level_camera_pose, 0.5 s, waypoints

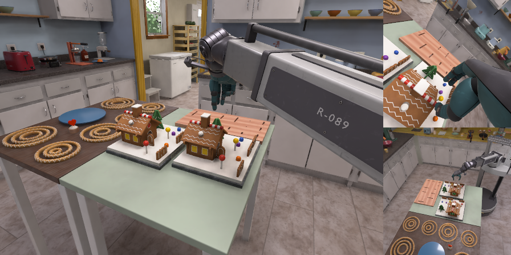R 95 238 732, 0 100 0, 39 0 92, 49, tips 15 15 122, 24 80 123, 6 80 123, -9 31 78, -19 32 70. Base. Camera 452, 1 41 91, 100 -1 0
R524560433500600500539500592049t500500500i500500500m500500500r500500500l500500500 B500500500

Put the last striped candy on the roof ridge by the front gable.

R524558433500600499539500592050i500501500r501500499l501501500
